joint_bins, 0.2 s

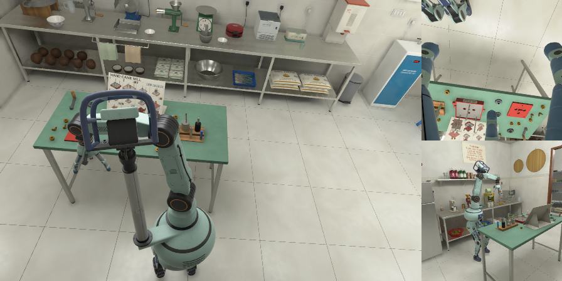R joints -59 5 96 -7 75 12, 234 356 384, 0 0 -100, 67 74 0, 142, tips 0 -82 147, 71 41 147, -71 41 147. Torso joints 279. Base. Camera -657 241 1437, 60 -33 -73, -37 -92 11

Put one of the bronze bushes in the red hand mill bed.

128 129 127 128 128 128 255 128 128 128 128 128 128 128 128 128 128 154 150 115
